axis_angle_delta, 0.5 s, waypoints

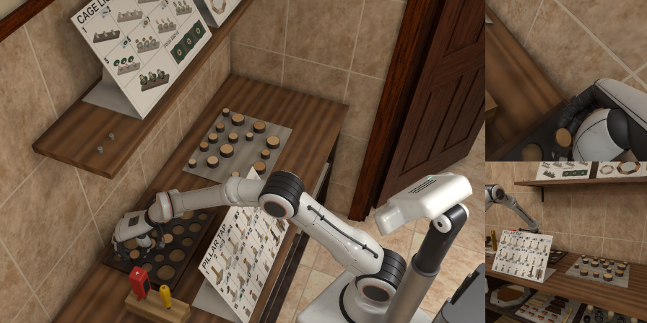R 735 380 46, 2 3 -100, 71 70 3, 29, tips 21 40 177, 34 89 178, 9 91 177, -15 61 80, -31 60 72. Base. Camera -177 746 1523, 49 -46 -74, -68 -73 1

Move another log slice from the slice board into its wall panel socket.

position: 0.0 0.0 -0.9; rotation: 0.50 -0.87 0.00 0.1; gripper: 1.4; thumb: 0.1 0.7 -0.1; index: -0.1 -0.4 -0.1; middle: 0.0 -0.2 0.0; ring: 0.0 0.0 0.0; little: 0.1 0.0 0.0
base: 0.0 0.0 0.0
